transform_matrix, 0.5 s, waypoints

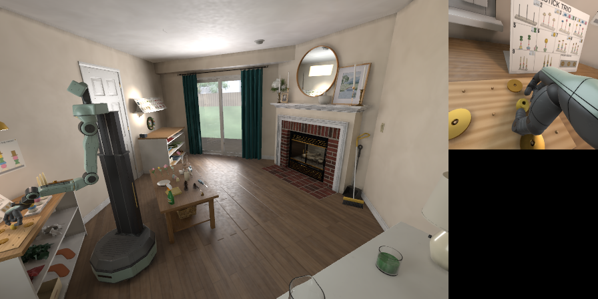R 505 -364 33, 33 0 -95, -2 -100 0, 23, tips 22 27 129, 22 86 130, 8 53 89, -13 48 80. Base. Camera 1353 1292 853, -94 -16 -29, -15 99 -4
matrix: 0.945 -0.018 0.326 0.505 -0.018 -1.000 -0.005 -0.364 0.327 -0.001 -0.945 0.033; gripper: 0.023; thumb: 0.022 0.027 0.129; index: 0.022 0.086 0.130; middle: 0.008 0.053 0.089; ring: -0.013 0.048 0.080
base: 0.000 0.000 0.000

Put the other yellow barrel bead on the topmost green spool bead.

matrix: 0.944 -0.019 0.329 0.505 -0.018 -1.000 -0.007 -0.365 0.329 0.001 -0.944 0.018; gripper: 0.022; thumb: 0.022 0.028 0.129; index: 0.022 0.084 0.130; ring: -0.013 0.048 0.079
